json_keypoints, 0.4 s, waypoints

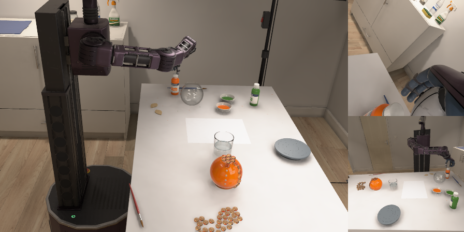R 435 221 899, 0 0 -100, -44 90 0, 38, tips 13 14 105, 17 65 105, 3 64 106, -11 65 102, -23 67 92. Camera 342 -1592 1658, 5 87 -50, 100 -3 4
{"arm": {"points": [434.9, 221.0, 1018.9, 447.3, 195.3, 898.8, 422.1, 247.5, 899.0], "thumb": [12.8, 14.1, 104.6], "index": [17.5, 64.9, 105.1], "middle": [3.2, 64.4, 105.6], "ring": [-10.6, 64.8, 102.3], "little": [-22.9, 66.8, 91.5]}}

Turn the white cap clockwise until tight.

{"arm": {"points": [432.8, 222.1, 1007.3, 445.9, 195.6, 887.4, 420.5, 247.9, 887.1], "thumb": [13.1, 14.5, 104.7], "middle": [2.9, 64.5, 105.7], "ring": [-10.5, 64.7, 102.3], "little": [-23.5, 66.5, 92.2]}}
